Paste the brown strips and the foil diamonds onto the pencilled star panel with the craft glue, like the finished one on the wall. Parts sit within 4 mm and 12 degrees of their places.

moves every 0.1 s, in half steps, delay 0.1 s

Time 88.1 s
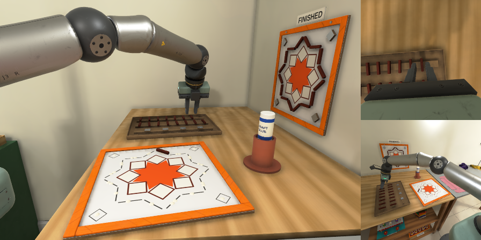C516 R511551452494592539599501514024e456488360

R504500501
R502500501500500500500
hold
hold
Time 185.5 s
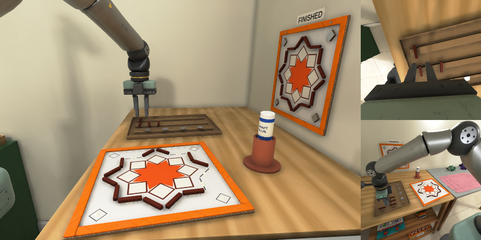C516 R463550438500600499600500502024e434457360

R491512520503494499500
R498506508503498499500
R499504502
hold
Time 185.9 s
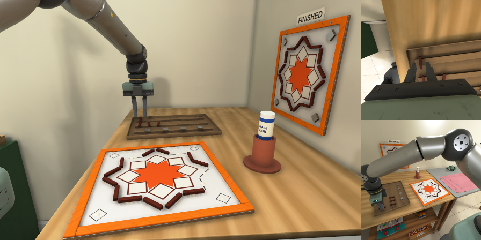C516 R461552444500600500600500510024e434461364

hold
hold
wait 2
R499510502
R499520504499500502500
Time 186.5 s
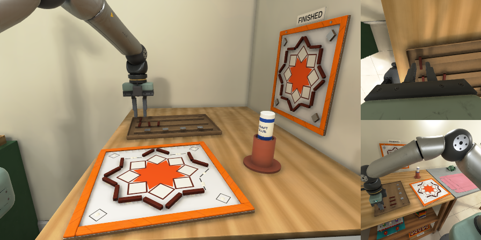C516 R461552444500600500600500509024e434461364

R499518502
R500508500
hold
R500502500500500500482
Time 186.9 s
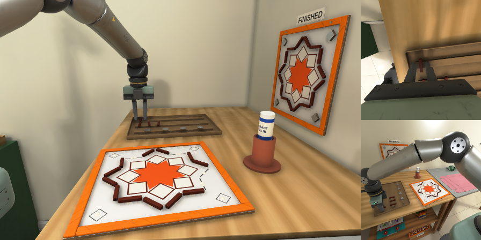C516 R461555445500600500600500509024e435463365

hold
hold
hold
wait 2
R500488500
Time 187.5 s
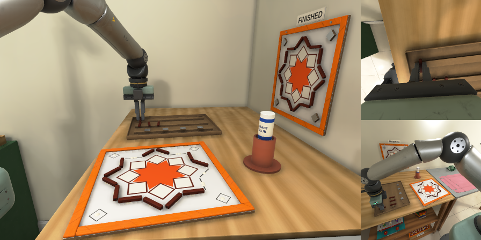C516 R461555445500600500600500509007e435463365

R503476497
R512474474
R524478449
R536482427501498498500
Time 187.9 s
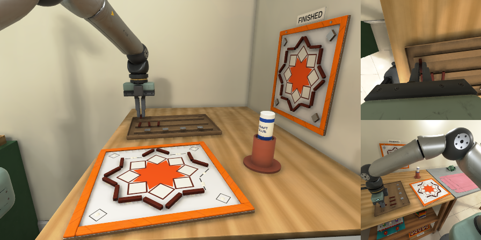C516 R463551441500600500600500509007e435460363

R542486415
R545488409500498500500
R545492409499496502500
R543496411
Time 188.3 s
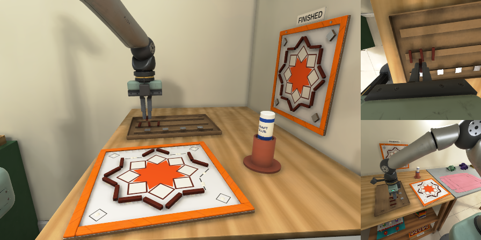C516 R472548422500600500599500511007e437450350

R543496409498498499500
R543496409498498499500
R543498409500498500500
R543500409500498500500
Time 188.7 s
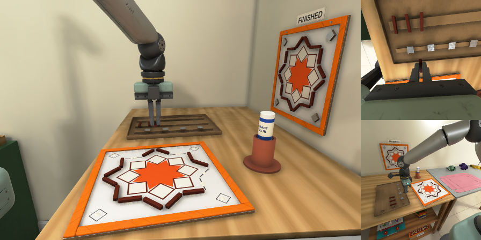C516 R482547402500600500599500513007e439444337

R543500409
R545500409498498499500
R545500409500496500500
R543504409
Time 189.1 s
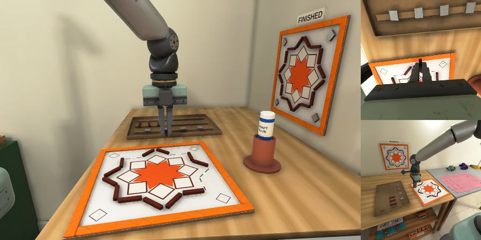C516 R492547382500600500599500515007e440441326

R543504409500498500500
R545504409498498499500
R545506409498498499500
R543510409500498500500
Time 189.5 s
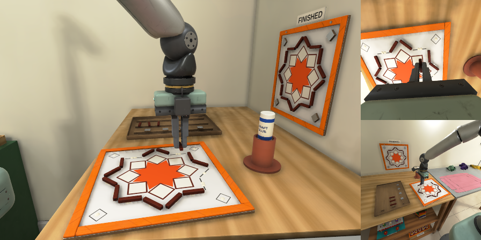C516 R502548361500600500599500517007e442440316

R540512412500498500500
R536514425500498500500
R528514444500498500500
R518514464
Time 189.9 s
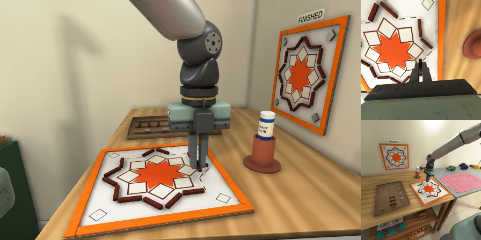C516 R510551343500600500598500518007e445441308

R510510482
R504506493
hold
hold
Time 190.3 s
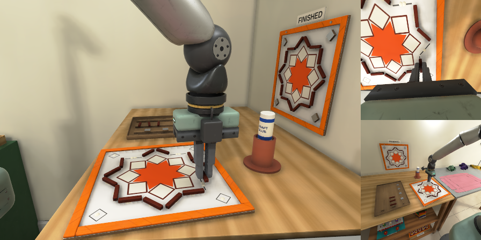C516 R512553340500600500598500519007e446442305

hold
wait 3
R500512500
R498524499
R498522499
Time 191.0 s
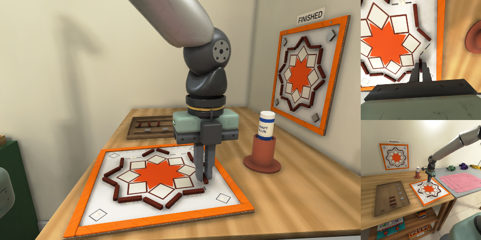C516 R512555340500600500598500519007e447442306

R499512502500498500500
hold
R500502500
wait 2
R500502500500500500511
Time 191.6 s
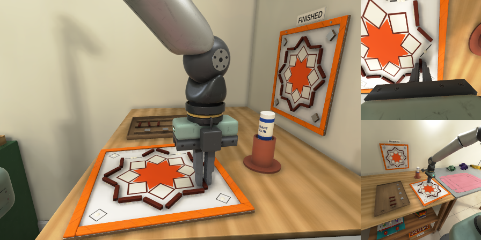C516 R512557340500600500598500520007e448444306

hold
hold
hold
R500492500
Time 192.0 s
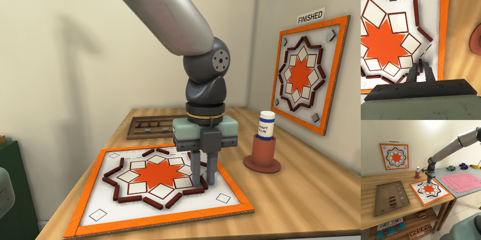C516 R512557340500600500598500520018e448444306

R500480500
R495472515500502500506
R485472541
R477476566500502500500
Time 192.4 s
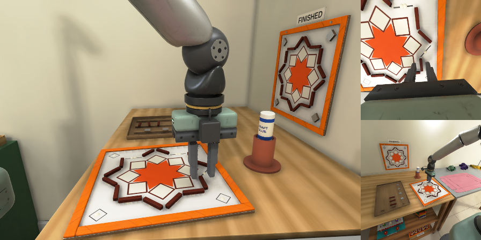C516 R511553342500600500598500519024e446442306

R471480585500504500500
R468486595500504500500
R465490598500504500500
R465492598500504500500
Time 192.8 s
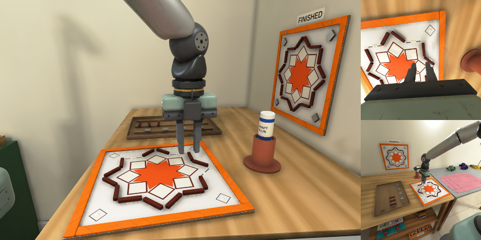C516 R504549361500600500599500516024e444441314

R467494599500504500500
R467496597500504500500
R467496597500504500500
R466498596
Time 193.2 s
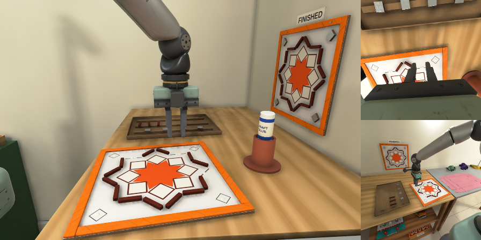C516 R497547383500600500599500513024e443443325

R465500598500504500500
R467502599
R467504599502504501500
R466506596502504501500
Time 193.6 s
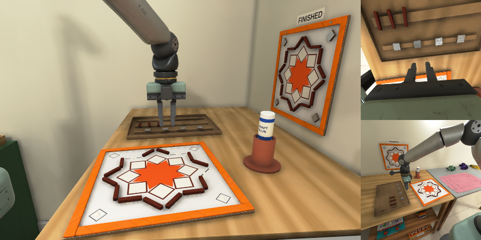C516 R489548405500600499599500510024e443447337

R467506597500504500500
R470510587500504500500
R476514570
R482514549
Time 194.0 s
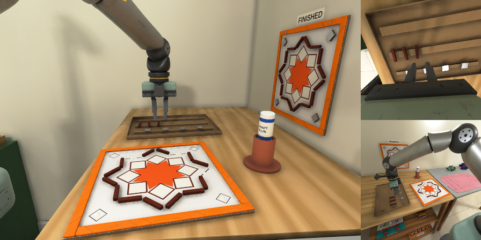C516 R482549425500600499600500507024e442455350

R491514529
R496510513
hold
hold
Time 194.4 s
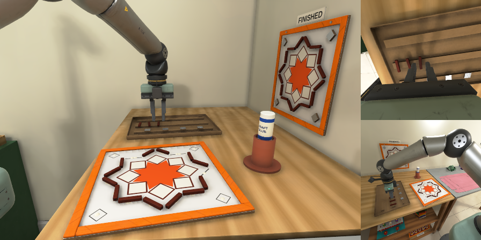C516 R480552430500600500600500507024e442460356

R500500500500502500500
hold
hold
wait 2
R500510500
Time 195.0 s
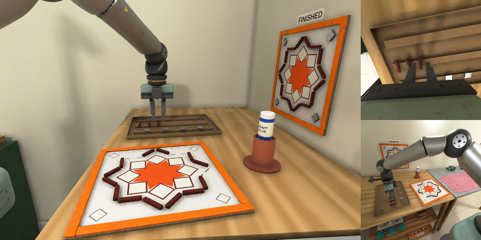C516 R480552430500600500600500506024e441460356

R499520502
R499518502
R500510500
hold
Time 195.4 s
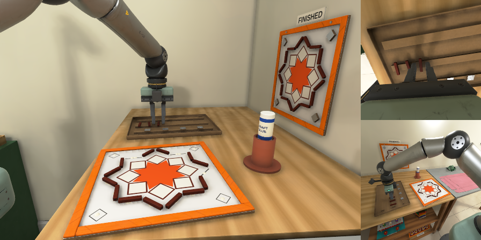C516 R480555431500600500600500506024e442461357

hold
R500500500500498500482
hold
hold
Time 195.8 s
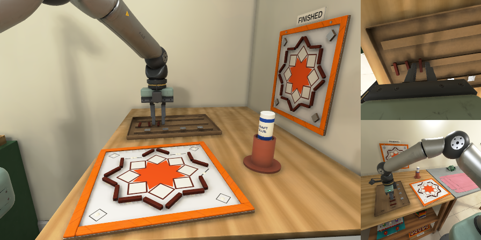C516 R480555431500600500600500507010e442461357

hold
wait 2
R500488500
R501476496500502500500
R510472474501506498500
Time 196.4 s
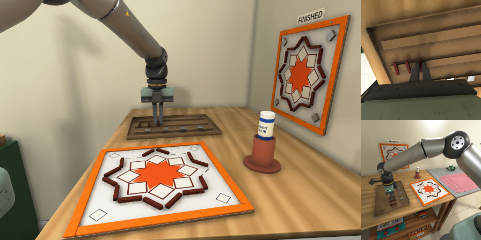C516 R480554431500600500600500507007e442461357

R521476446500512500500
R533478420502518501500
R540486408500520500500
R541490402500522500500
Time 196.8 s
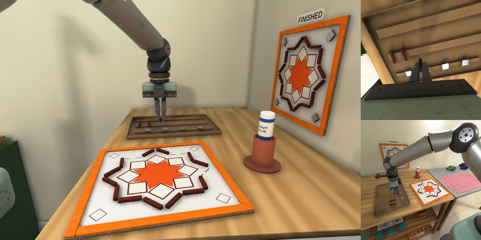C516 R484549420500600500600500498007e442454349

R541494402500524500500
R542496400500524500500
R542498400499524502500
R542500400499524502500
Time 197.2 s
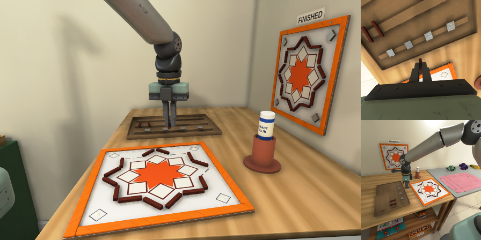C516 R494547398501600500598499481007e442446336

R541500402500524500500
R539504403500524500500
R541506402498524499500
R541510402498524499500
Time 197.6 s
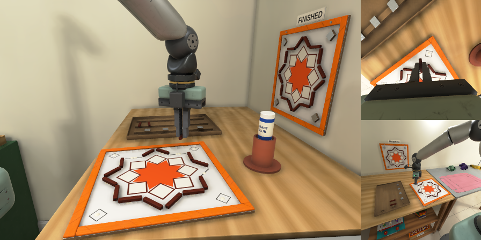C516 R503548376500600501593500463007e443443326

R538512405500524500500
R533514420500520500500
R526516439500514500500
R516516461500508500500
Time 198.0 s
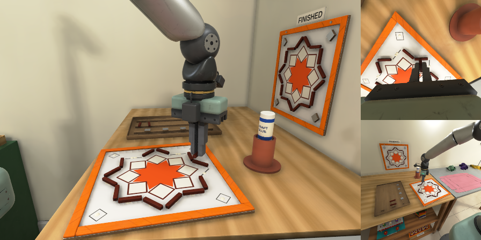C516 R511550356500600500585500447007e445442319

R509512480500504500500
R502508492
R501504498
hold
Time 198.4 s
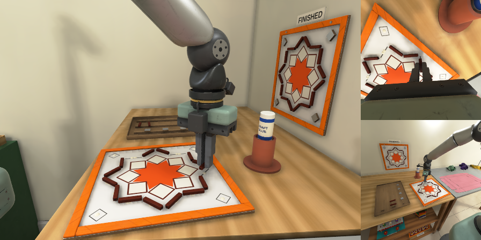C516 R514553350500600500583500444007e446443317

hold
hold
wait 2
R500510500
R502522501498500499500
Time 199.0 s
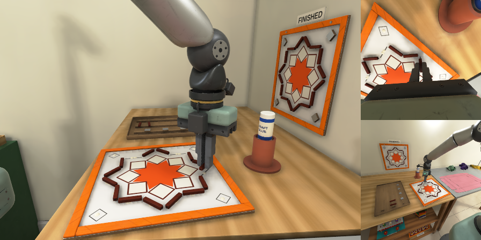C516 R514553350500600500583500444007e446444317

R502520501
R500512500
hold
hold
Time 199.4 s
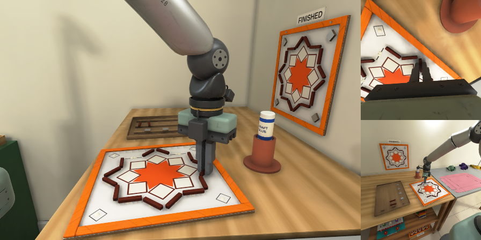C516 R514557350501600499583499444007e448445318

R500502500500500500511
hold
hold
hold
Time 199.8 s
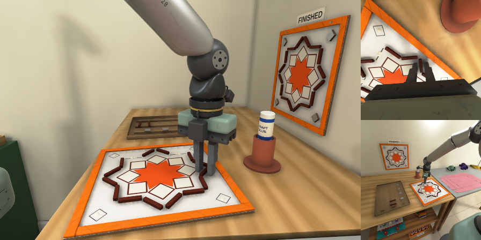C516 R514557350501600499583499444018e448445318

R500498500
R500486500
R499474502500502500506
R491472516499510502500
R483478533499522502500
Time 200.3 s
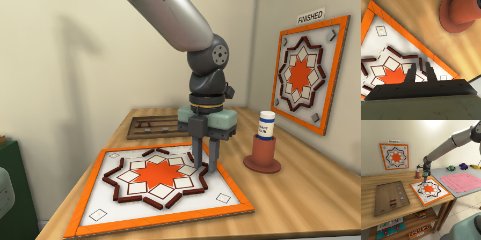C516 R514554350501600499582499443024e447444317

R478482543499530502500
R475486545499534502500
R475490545497536501500
R475492545497538501500
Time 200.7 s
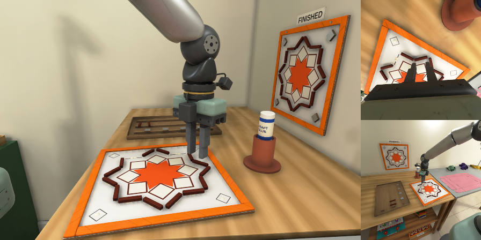C516 R509550359499600499569500428024e443442322

R475494545499538502500
R477494541499536502500
R479494541499536502500
R479496541499538502500
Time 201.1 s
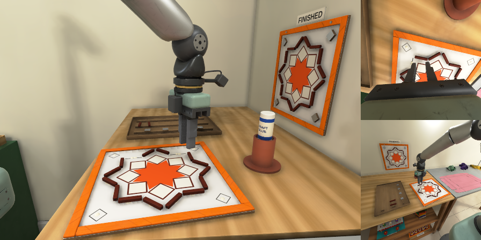C516 R504549368497600498545500411024e440442329

R476498543499538504500
R476498543499536504500
R477496541501536503500
R477496541501536503500
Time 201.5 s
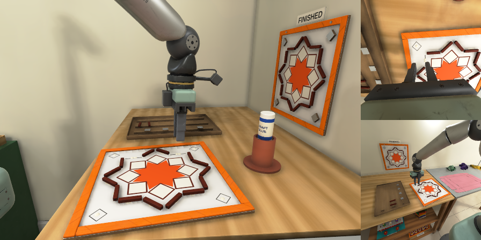C516 R499548378495600498518499402024e438443334

R479498541499536502500
R478500543499538502500
R476498543501538503500
R479498541501536503500
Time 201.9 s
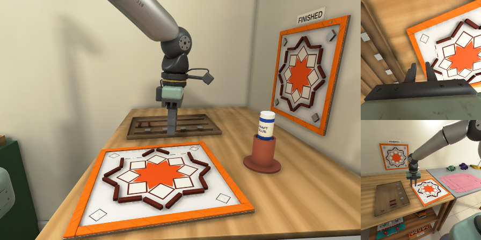C516 R494547387493600500489500401024e436443339

R479500541501536503500
R479500541501536503500
R477500541501536503500
R476500543501538503500
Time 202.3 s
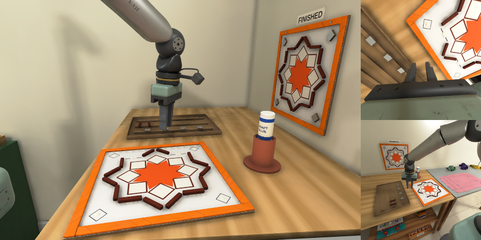C516 R489547396492600503462500408024e433444344

R478500543501538503500
R480500542502536501500
R478500543502536501500
R479502541501536503500
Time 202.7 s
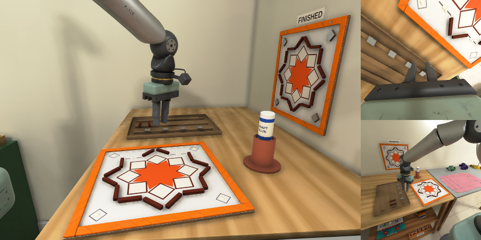C516 R484547406492599507437500422024e430445349

R479504541501538503500
R479502541502538501500
R478502543504536501500
R480504544504536501500
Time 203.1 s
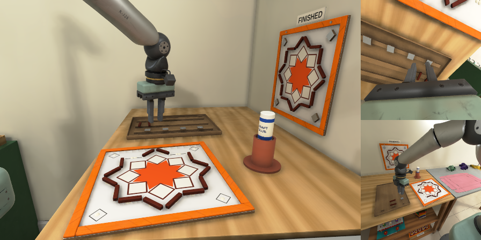C516 R479547415493599510417500444024e426446353

R480506544502536501500
R479508541502536501500
R480510536502532501500
R485510529502524501500
